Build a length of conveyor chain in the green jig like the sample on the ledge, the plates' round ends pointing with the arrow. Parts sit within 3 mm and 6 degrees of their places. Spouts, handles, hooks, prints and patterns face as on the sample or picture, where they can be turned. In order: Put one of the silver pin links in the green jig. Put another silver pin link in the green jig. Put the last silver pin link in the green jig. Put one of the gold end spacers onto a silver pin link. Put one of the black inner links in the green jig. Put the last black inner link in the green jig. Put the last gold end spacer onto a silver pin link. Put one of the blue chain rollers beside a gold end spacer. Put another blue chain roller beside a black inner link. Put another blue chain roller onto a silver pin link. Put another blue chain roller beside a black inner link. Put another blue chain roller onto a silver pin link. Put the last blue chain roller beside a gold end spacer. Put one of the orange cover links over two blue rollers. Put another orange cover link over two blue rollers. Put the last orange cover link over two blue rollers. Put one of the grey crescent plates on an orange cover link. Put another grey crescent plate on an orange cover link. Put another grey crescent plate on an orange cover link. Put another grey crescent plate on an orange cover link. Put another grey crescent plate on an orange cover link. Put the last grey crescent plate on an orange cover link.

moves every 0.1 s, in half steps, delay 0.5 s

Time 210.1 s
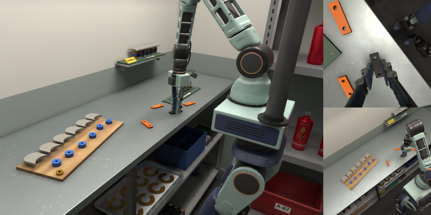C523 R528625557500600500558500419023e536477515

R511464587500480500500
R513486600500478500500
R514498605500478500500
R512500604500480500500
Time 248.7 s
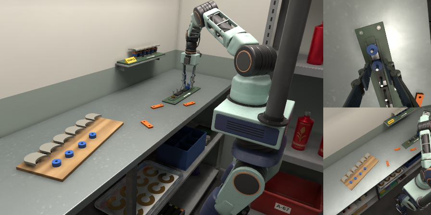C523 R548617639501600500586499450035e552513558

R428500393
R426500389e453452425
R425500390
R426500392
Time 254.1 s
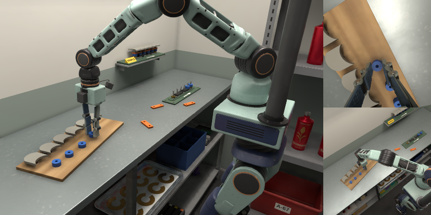C523 R443618480500600500586500449027e512496461

R569492599
R572500601
R571502603
R571502603
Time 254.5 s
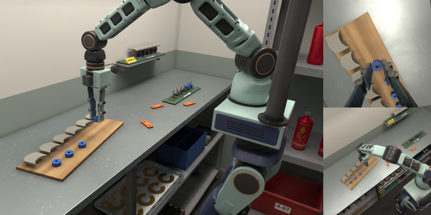C523 R448605488500600500586501449027e518488463

R572500601
R572500601e513490547
R570500600
R569500602
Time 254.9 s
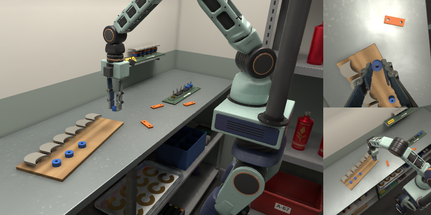C523 R463603509500600500586500449027e523480473

R569500604
R568500603
R571500603
R570500600
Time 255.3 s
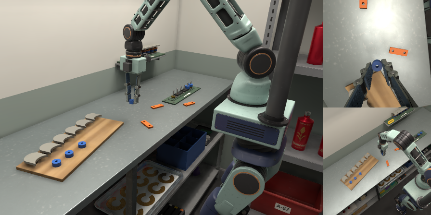C523 R478603532500600500586500449027e527476485

R569500602
R571500603
R571500603
R569498602
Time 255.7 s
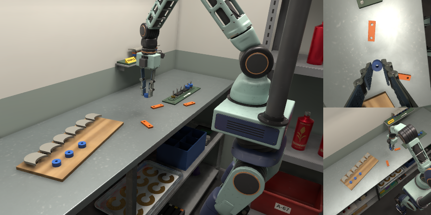C523 R493603555500600499586500449027e530476498

R571500603
R572500604
R571500606
R568500603
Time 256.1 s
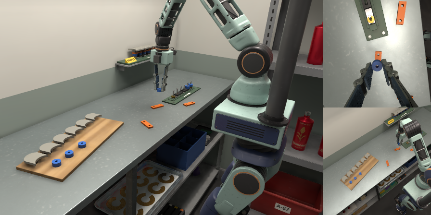C523 R508603578500600499586500449027e533478511

R569500602
R565500593
R557502581
R541512563
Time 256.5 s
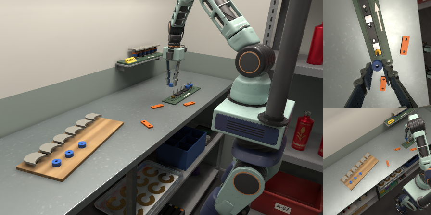C523 R525603603500600499586499449027e539485530

R528522541
R513522521
R505518507
hold
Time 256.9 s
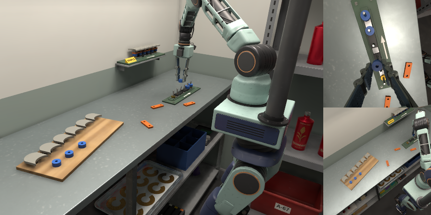C523 R538603622500600499586499449027e544493542

hold
hold
R499502502
R500506503
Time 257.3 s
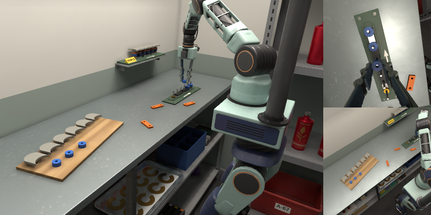C523 R543607630500600499586500449027e548500549

R502510501
R500510500
R498510499
R498508499
R500506500
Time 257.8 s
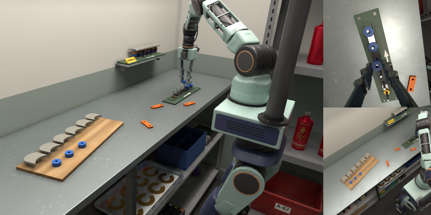C523 R542608629500600500586500449027e547500550

hold
hold
hold
R500508500
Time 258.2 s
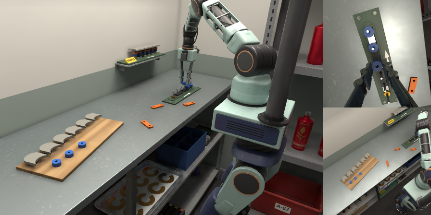C523 R543611630500600500586500449027e547502550

R500518500e492512501
R500528500
R500530500
R500524500
R500516500
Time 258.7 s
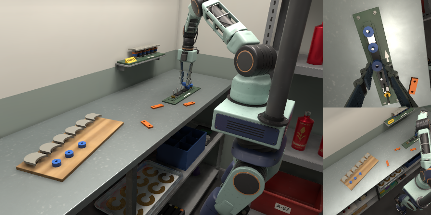C523 R543611630500600500586500449027e547502550

R500508500
R500504500500500500510
R500502500500500500508
hold
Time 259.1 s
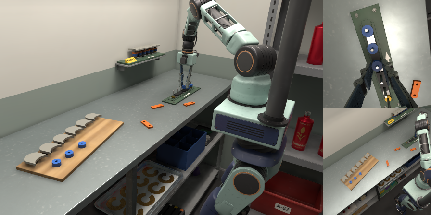C523 R543616629500600500586500449027e546505551

hold
hold
hold
R500484500
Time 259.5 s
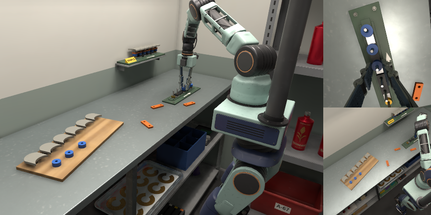C523 R543618629500600500586500449027e546506552

R498466499500500500503
R493452489
R485450474
R467466446
R447486420
